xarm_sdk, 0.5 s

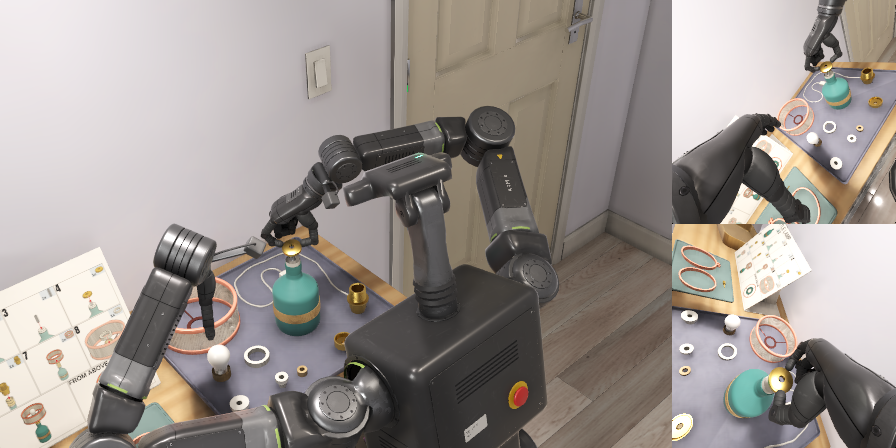R 502 -25 958, 0 0 -100, 64 77 0, 20, tips 17 22 106, 17 70 108, 6 45 64, -10 42 58, -22 41 52. L 365 256 1055, 1 -1 -100, -90 43 -1, 96, tips 15 22 118, 21 -115 119, 4 -116 120, -13 -117 116, -28 -112 97. Base. Camera -534 694 1910, 63 -51 -58, -65 -76 -3
right.set_servo_cartesian([501.5, -24.5, 957.5, -180.0, 0.0, 140.1])
right.set_gripper_position(181)
right.move_thumb(17.2, 22.0, 106.3)
right.move_index(16.8, 70.5, 107.8)
right.move_middle(6.3, 44.5, 64.1)
right.move_ring(-9.9, 41.6, 57.6)
right.move_little(-21.9, 41.4, 51.8)
left.set_servo_cartesian([365.1, 255.7, 1055.2, -179.4, -0.1, -115.2])
left.set_gripper_position(850)
left.move_thumb(15.0, 22.1, 117.7)
left.move_index(21.2, -115.4, 118.8)
left.move_middle(3.9, -116.3, 119.7)
left.move_ring(-12.8, -116.8, 115.6)
left.move_little(-28.1, -112.3, 96.6)
base.move(0.0, 0.0, 0.0)

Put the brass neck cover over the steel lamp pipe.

right.set_servo_cartesian([501.5, -23.9, 956.9, -180.3, -3.7, 140.1])
right.set_gripper_position(52)
right.move_thumb(16.6, 24.3, 105.2)
right.move_index(17.9, 66.7, 106.4)
right.move_middle(6.3, 44.6, 64.2)
right.move_ring(-10.0, 41.4, 57.9)
right.move_little(-21.3, 40.6, 52.3)
left.set_servo_cartesian([364.9, 256.2, 1054.8, -179.4, -0.1, -115.2])
left.move_thumb(15.0, 22.2, 117.7)
left.move_index(21.3, -115.3, 118.9)
left.move_middle(4.0, -116.0, 120.1)
left.move_ring(-12.8, -116.1, 116.1)
left.move_little(-28.2, -112.9, 95.6)
